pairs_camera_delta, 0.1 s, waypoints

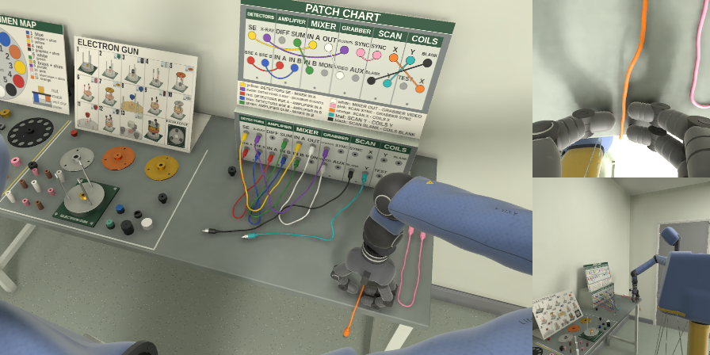R 230 287 1059, -2 69 72, 90 33 -29, 14, tips 0 -19 158, 15 17 160, -15 17 160. Base. Camera 1843, 0 -66 -75

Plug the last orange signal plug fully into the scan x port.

position x=+0 y=+1 z=+2 rotation rx=+0.2 ry=+0.0 rz=+0.0 grip=-1 thumb thumb_x=+0 thumb_y=+0 thumb_z=+0 index index_x=+0 index_y=+0 index_z=+0 middle middle_x=+0 middle_y=+1 middle_z=+1 | base forward=+0 left=+0 turn_left=+0.1
